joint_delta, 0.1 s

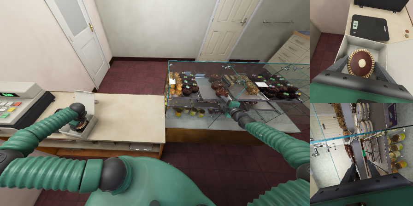R joints 42 55 43 91 118 16 105, 760 -215 1117, 86 35 -37, -35 -14 -93, 41. L joints 120 63 74 116 75 -69 104, 189 689 1021, -12 51 -85, 97 23 0, 92. Torso joints 731. Base. Head 25 52. Camera 101 33 1711, 56 26 -79, 42 -91 0

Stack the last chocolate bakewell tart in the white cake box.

R498501501497499496502500 L498501499499499500501518 E499499
